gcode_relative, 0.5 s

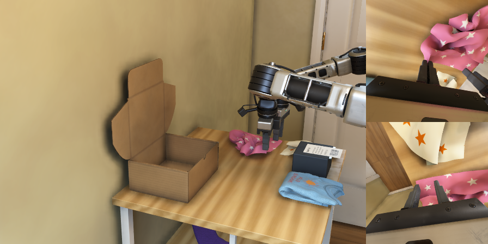R 537 -158 32, 0 0 -100, -22 97 0, 36. L 493 -2 51, 5 -12 -99, 39 -91 14, 2. Base. Camera -257 1237 652, 64 -69 -34, -74 -68 0

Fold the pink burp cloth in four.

T1 G91 G1 X-1.3 Y0.2 Z-17.1
T2 G91 G1 X0.0 Y0.0 Z0.0 A0.0 B0.0 C0.0 S0.7
